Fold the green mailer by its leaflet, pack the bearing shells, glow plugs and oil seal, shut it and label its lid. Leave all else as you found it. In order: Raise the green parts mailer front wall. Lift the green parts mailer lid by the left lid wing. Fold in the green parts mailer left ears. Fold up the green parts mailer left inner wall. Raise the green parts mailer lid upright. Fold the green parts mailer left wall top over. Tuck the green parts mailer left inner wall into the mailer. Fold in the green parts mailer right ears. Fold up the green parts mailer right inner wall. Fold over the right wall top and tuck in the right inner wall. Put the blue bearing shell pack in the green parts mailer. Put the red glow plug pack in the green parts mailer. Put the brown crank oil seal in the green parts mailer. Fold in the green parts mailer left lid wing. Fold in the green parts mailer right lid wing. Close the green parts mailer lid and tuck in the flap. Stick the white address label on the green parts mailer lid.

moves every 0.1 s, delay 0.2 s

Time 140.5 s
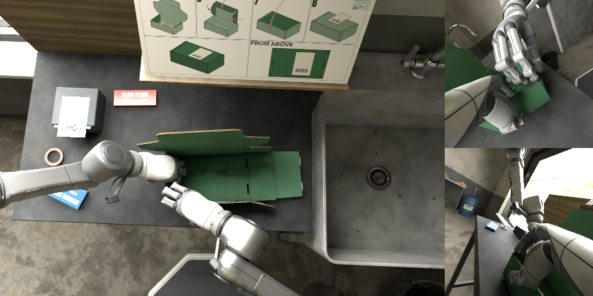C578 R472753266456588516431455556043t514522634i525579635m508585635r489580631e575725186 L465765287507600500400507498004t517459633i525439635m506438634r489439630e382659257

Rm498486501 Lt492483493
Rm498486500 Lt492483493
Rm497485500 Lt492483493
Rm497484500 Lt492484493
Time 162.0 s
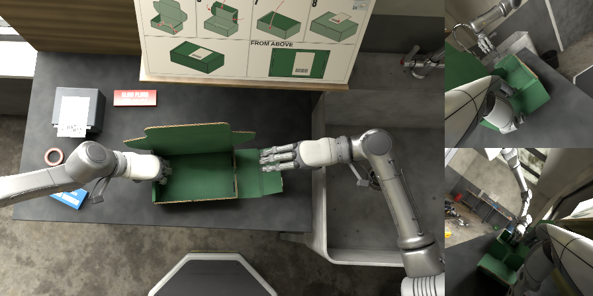C578 R540745291443582496418443495104t509490633i525611635m506613635r489613632e607701215 L455765287507600501400507497003t517458632i529439635m506439634r489439631e376658253

R485526498 Lt504466482
R482519498500500500500 Lt504466482
R479511498 Lt504466482
R477508497 Lt504466483
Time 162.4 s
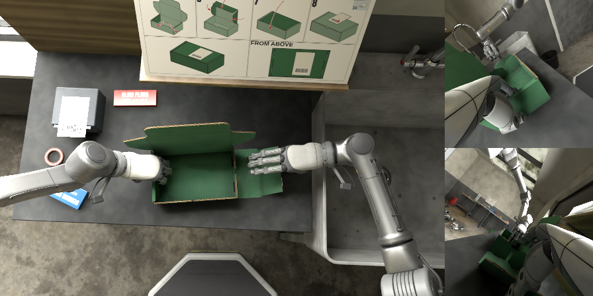C578 R533755290438579495422438495104t509490633i525611635m506613635r489613632e599706216 L455765287507600501400507497003t517458632i529439635m506439634r489439631e376658253

R479504497 Lt504466483
R484501498 Lt504466483
R489496499 Lt504466482
R493489499 Lt504466482
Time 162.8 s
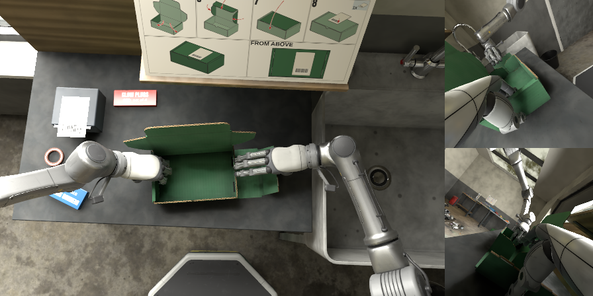C578 R524758290439579495421439495104t509489633i525611635m506613635r489613632e594709217 L455765287507600501400507497003t517458632i529439635m506439634r489439631e376658253

R494482499t500501500 Lt504466482
R492479499 Lt504466483
R487477499t501504501 Lt504466483
R483475498t501506502 Lt504466482
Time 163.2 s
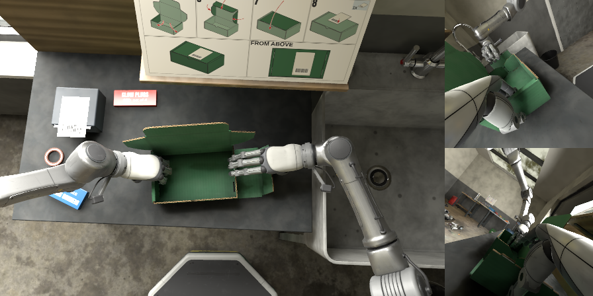C578 R521753290439579495421439495104t508487632i525611635m506613635r489613632e595709216 L455765287507600501400507497003t517458632i529439635m506439634r489439631e376658253

R478476498 Lt504466482
R474479498t501508502 Lt504466482
R475484498499500505500t501508502 Lt504466483
R481490498499500511500 Lt504466483
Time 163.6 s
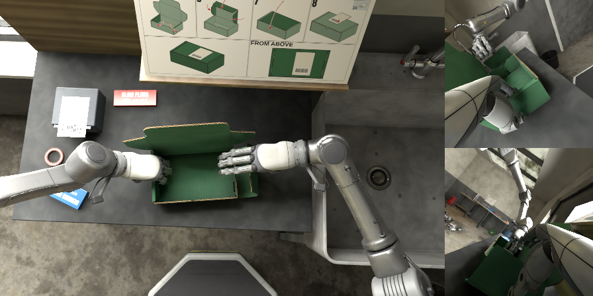C578 R513743289439579495421439495104t508487632i525611635m506613635r489613632e595709216 L455765287507600501400507497003t517458632i529439635m506439634r489439631e376658252

R490496498499500514500t501506501 Lt504467482
R498499499499500513500t501503500 Lt504466482
R501501499499500509500t500501500 Lt504466483
Lt504467483
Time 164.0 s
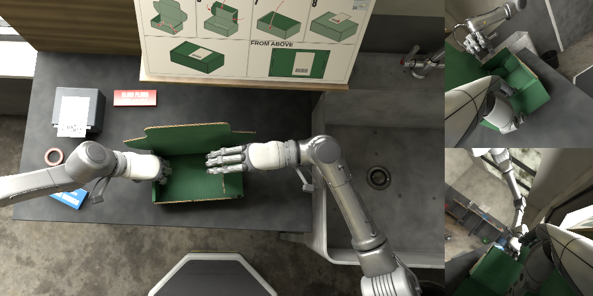C578 R506739289429570495430428495102t509494633i525611635m506613635r489613632e591711216 L455765287507600501400507497003t517458632i529439635m506439634r489439631e376658253

R500501499 Lt504467483
Lt504466482
Lt504466483
Lt504466483
R500501499500500501500 Lt504466483
Lt504466482
Lt504466482
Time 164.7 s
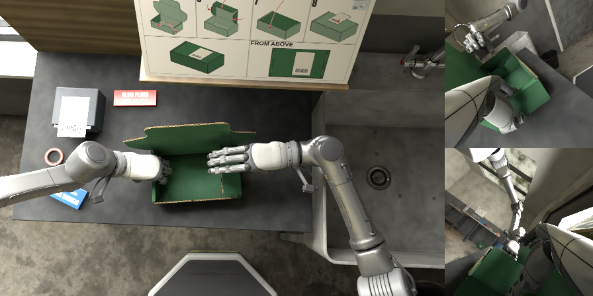C578 R506738289425566495434425495101t509495633i525611635m506613635r489613632e589712216 L455765287507600501400507497003t517458632i529439635m506439634r489439631e376658253

Lt504466482
Lt504466483
Lt504466483
Lt504466482
Lt504466482
Lt504466482
Lt504466483
Lt504466483
Lt504466482
Lt504466482
Lt504466482
Lt504466483
Lt504466483
Lt504466482
R500502500499500499500t500503502i500499500m500498500r500498500 Lt504466482
R500505500500500495500t500502501i500496500m500495500r500495500e504496504 Lt504466482
R501508500501500492500t500502500i500497500m500495500e507494505 Lt504466483
R502508500i500501499m500494500r500496500 Lt504466483
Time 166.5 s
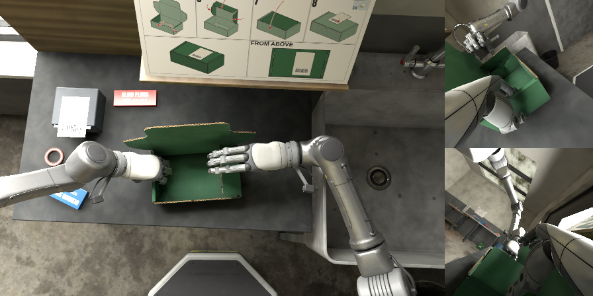C578 R506738289425566494434425495100t510496634i525610636m506613635r489613632e589712216 L455765287507600501400507497003t517458632i529439635m506439634r489439631e376658253

R503506499500500498500t500498498i500502498m500495500r500496500 Lt504466482
R503506499t500499499i500499498m500494500r500496500 Lt504466482
R502506499t500500499i501505498m500495500r500496500 Lt504466482
R502505500t500501499i501509497m500495500r500496500 Lt504466483
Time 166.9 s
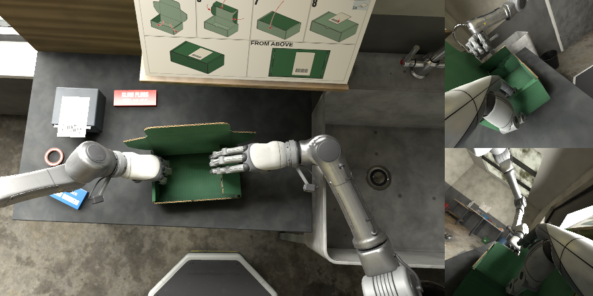C578 R507741289431572495428430495084t511503635i524603638m506606635r489607632e591711217 L455765287507600501400507497003t517458632i529439635m506439634r489439631e376658253

R502502500t500499500m500495500r500494500 Lt504466483
R502502500t500499500i500505499m500495500 Lt504466482
R503502500m500495500r500496500 Lt504466482
R503502500m500495500r500495500 Lt504466482
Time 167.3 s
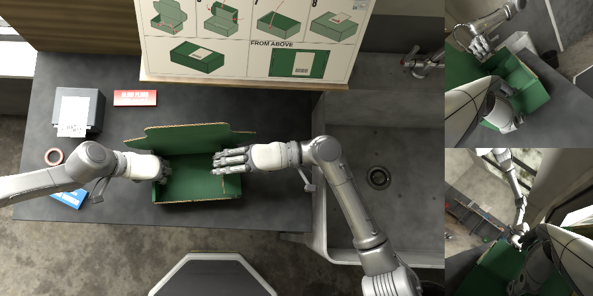C578 R508742289431572495428430495086t511503633i525611635m506599635r489601631e591711216 L455765287507600501400507497003t517458632i529439635m506439634r489439631e376658253

R503502500m500495500 Lt504466483
R502502500m500495500r500495500 Lt504466483
R502502500m500495500r500495500 Lt504466482
R502502500m500495500r500495500 Lt504466482
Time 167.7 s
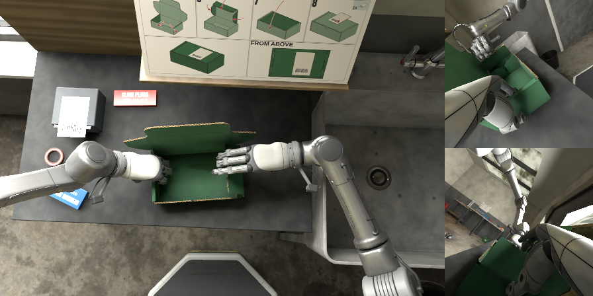C578 R510743289431572495428430495085t511501634i525612635m506593635r489595631e591711216 L455765287507600501400507497003t517458632i529439635m506439634r489439631e376658253

R502503500m500495500r500495500 Lt504466482
R502503500m500495500r500495500 Lt504466483
R502502500t500503500i500496501m501500500r500504500 Lt504466483
Rt500509501i500493502m501500500 Lt504466482
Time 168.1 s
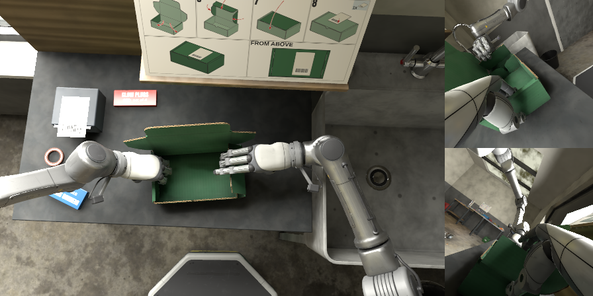C578 R511745289431572495428430495082t511501634i525612635m506587635r489589631e591711216 L455765287507600501400507497003t517458632i529439635m506439634r489439631e376658253

Rt500509501m500501500 Lt504466482
Rt500509501i500495501m500498500r499500500 Lt504466482
Rt500506500r500499500 Lt504466483
Rt500504500 Lt504466483
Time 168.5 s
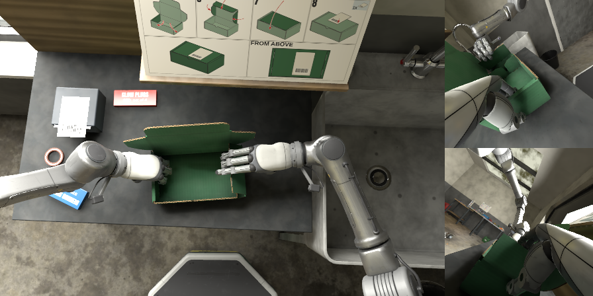C578 R511745289431572495428430495073t511506634i525606636m507585635r489593631e591711216 L455765287507600501400507497003t517458632i529439635m506439634r489439631e376658253

Rt500504500i500499500m500499500r500498500 Lt504466482
Rt500504500i500498500m500498500 Lt504466482
R499498499t500504500m500499500 Lt504466482
R497494499t499501499i500498499m500504500r500501500 Lt504466483
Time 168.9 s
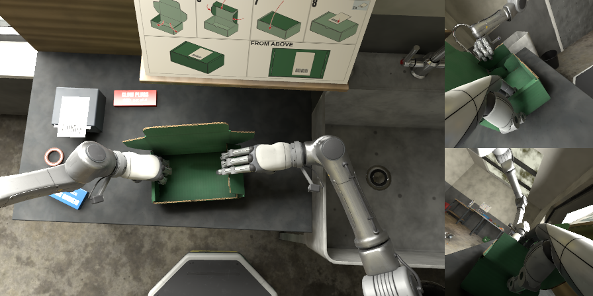C578 R511745289431572495428430495067t512510635i525603637m507584635r489592631e591711216 L455765287507600501400507497003t517458632i529439635m506439634r489439631e376658252

R496492499499500501500t500499499i500494499m500509500r500503500 Lt504466483
R499495499499500504500t500497499i500493499m500511500r500504500 Lt504466482
R503498500500500506500t500499500i500503499m500505500r500500499 Lt504466482
R504501500t500501500i500502499r500498500 Lt504466482
